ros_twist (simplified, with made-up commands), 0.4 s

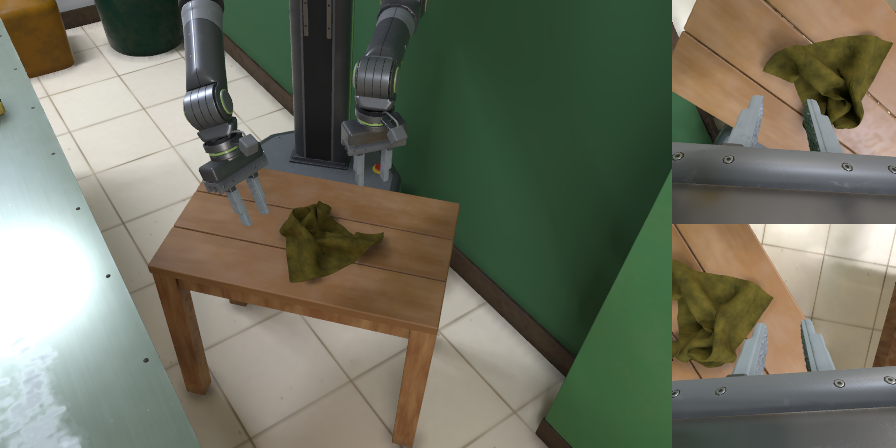R 593 31 666, 22 38 -90, 87 -50 0, 32. L 459 225 679, 5 3 -100, 50 -87 0, 40. Camera 1367 331 1443, -70 -13 -70, -20 98 1

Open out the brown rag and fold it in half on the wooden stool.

right_twist: {linear: {x: -0.001, y: 0.001, z: -0.092}, angular: {x: 0.00, y: 0.00, z: 0.00}}
right_gripper: {position: 0.032}
left_twist: {linear: {x: 0.001, y: -0.002, z: -0.093}, angular: {x: 0.00, y: 0.00, z: 0.00}}
left_gripper: {position: 0.040}
